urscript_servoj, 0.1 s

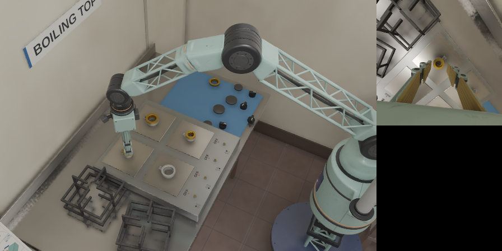R joints -21 54 72 0 54 -19, 928 339 958, 0 0 -100, 64 -77 0, 56. Torso joints 161. Camera 269 1171 2376, 26 -57 -78, -89 -45 3
servoj([-0.3619, 0.9395, 1.2572, -0.0045, 0.9410, -0.3299])
rq_move(174)
set_torso([0.161])

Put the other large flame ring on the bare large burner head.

servoj([-0.3343, 0.8967, 1.2944, -0.0028, 0.9489, -0.3584])
rq_move(151)
